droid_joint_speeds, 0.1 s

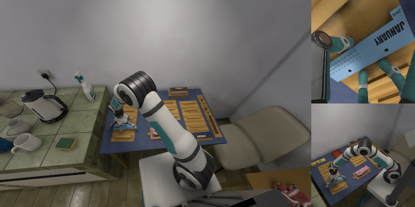R joints -35 45 100 0 35 48, 506 310 28, 0 0 -100, 97 -24 0, 59, tips 0 -38 146, 111 -36 131, 22 30 146, -22 30 146, -111 -37 130. Torso joints 702. Base. Camera 17 170 844, 62 -16 -77, -24 -97 0

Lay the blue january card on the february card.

[-0.01, 0.03, 0.00, 0.00, -0.03, 0.01, 0.61, 0.000, 0.000, 0.000, 0.000, 0.000, 0.000, 0.000, 0.000, 0.000, 0.000, 0.000, 0.000, 0.000, 0.000, 0.000, 0.000, 0.000, 0.000, 0.00]
